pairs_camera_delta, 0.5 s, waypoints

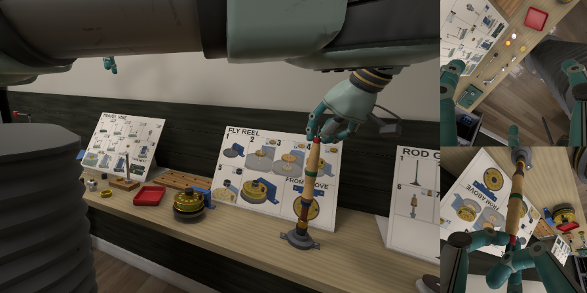R 234 -16 471, -22 66 71, -97 -22 -10, 18, tips 0 -15 135, -18 -10 95, -11 9 149. L -419 -273 670, -5 97 24, 76 20 -62, 142, tips 0 82 147, 71 -41 147, -71 -41 147. Base. Camera 378, 5 -97 -24

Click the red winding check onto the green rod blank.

R: position x=+0 y=-1 z=+0 rotation rx=-0.2 ry=+0.0 rz=+0.1 grip=-15 thumb thumb_x=+0 thumb_y=+2 thumb_z=-1 index index_x=+0 index_y=+0 index_z=+0 middle middle_x=+2 middle_y=-5 middle_z=-2 | L: position x=+0 y=+0 z=+0 rotation rx=-0.1 ry=+0.0 rz=+0.0 | base forward=+0 left=+0 turn_left=+0.0
